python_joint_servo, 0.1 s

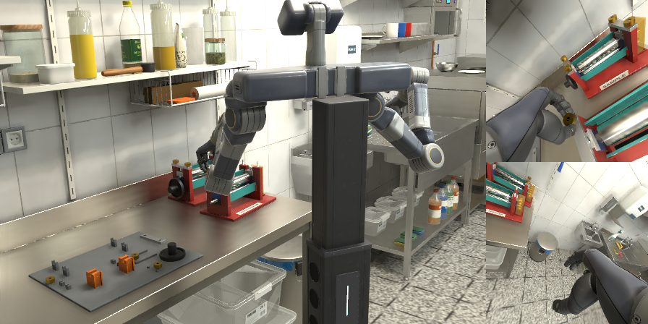R joints 99 52 -31 115 73 -115 -14, 282 -463 361, 0 0 -100, 100 1 0, 70, tips 15 4 124, 24 89 126, 6 89 125, -10 41 65, -22 39 59. L joints 9 39 -31 84 -11 -94 49, 588 184 199, 0 2 -100, -84 -55 -1, 19, tips 15 -30 124, 24 -63 126, 6 -64 125, -10 -43 56, -22 -42 51. Torso joints 785. Base. Camera -1357 740 768, 91 -33 -26, -35 -94 -3
right.servo_j([1.727, 0.906, -0.544, 2.006, 1.282, -2.014, -0.244])
right.gripper.move(0.070)
right.move_thumb(0.015, 0.004, 0.124)
right.move_index(0.024, 0.089, 0.126)
right.move_middle(0.006, 0.089, 0.125)
right.move_ring(-0.010, 0.041, 0.065)
right.move_little(-0.022, 0.039, 0.059)
left.servo_j([0.164, 0.673, -0.537, 1.459, -0.195, -1.644, 0.856])
left.gripper.move(0.019)
left.move_thumb(0.015, -0.030, 0.124)
left.move_index(0.024, -0.063, 0.126)
left.move_middle(0.006, -0.064, 0.125)
left.move_ring(-0.010, -0.043, 0.056)
left.move_little(-0.022, -0.042, 0.051)
torso.move(0.785)
base.move(0.000, 0.000, 0.000)

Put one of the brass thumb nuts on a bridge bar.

right.move_little(-0.021, 0.039, 0.059)
left.servo_j([0.165, 0.667, -0.538, 1.456, -0.198, -1.637, 0.858])
left.gripper.move(0.004)
left.move_thumb(0.017, -0.047, 0.119)
left.move_index(0.022, -0.055, 0.123)
left.move_middle(0.006, -0.055, 0.121)
left.move_little(-0.021, -0.042, 0.051)
